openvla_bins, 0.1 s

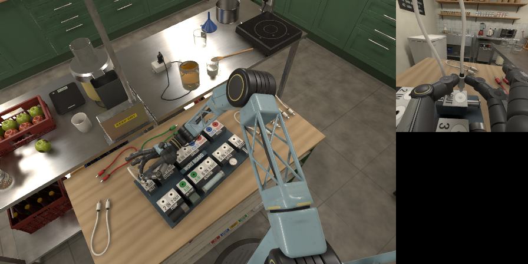R -239 185 1065, -71 67 -21, -68 -59 43, 8, tips 0 -17 175, 30 95 176, 0 14 177, -30 95 176. Base. Camera 1087, -7 -55 -83

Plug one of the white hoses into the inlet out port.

128 128 128 128 128 128 0 128 128 128 128 128 128 128 128 128 128 128 128 128 128 128
